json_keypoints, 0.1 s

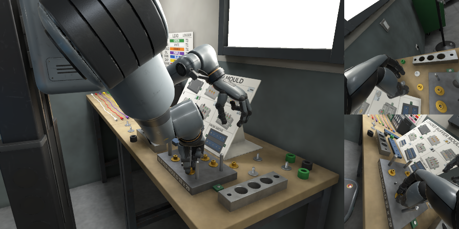R 332 -150 44, 2 3 -100, 50 86 3, 4, tips 18 36 123, 24 55 124, 6 58 124, -14 43 56. L 490 -106 156, 1 -1 -100, -76 65 -2, 32, tips 17 -23 124, 26 -71 124, 6 -71 125, -13 -41 66. Base. Camera 135 -749 409, 23 92 -30, 97 -25 -3
{"right": {"points": [329.5, -153.1, 164.3, 325.5, -160.5, 43.9, 337.6, -139.6, 44.7], "thumb": [17.7, 35.7, 123.2], "index": [24.2, 54.9, 124.0], "middle": [5.6, 57.9, 123.7], "ring": [-13.6, 43.0, 56.2]}, "left": {"points": [488.8, -105.0, 276.2, 470.7, -89.1, 155.8, 510.1, -122.8, 156.6], "thumb": [17.0, -22.7, 123.6], "index": [25.7, -70.9, 124.4], "middle": [5.6, -71.3, 124.7], "ring": [-13.1, -40.5, 66.5]}, "base": [0.0, 0.0, 0.000]}

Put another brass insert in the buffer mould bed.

{"right": {"points": [330.3, -153.2, 164.1, 327.2, -158.6, 43.9, 337.3, -141.4, 44.5], "thumb": [18.1, 44.6, 119.6], "index": [24.3, 51.4, 122.8], "middle": [5.6, 52.5, 121.2], "ring": [-13.4, 42.6, 56.6]}, "left": {"points": [489.0, -104.8, 275.9, 471.0, -89.0, 155.5, 510.2, -122.7, 156.3], "thumb": [16.6, -22.4, 123.6], "index": [25.5, -71.0, 124.3], "middle": [5.6, -71.9, 124.7], "ring": [-13.4, -40.7, 66.0]}}
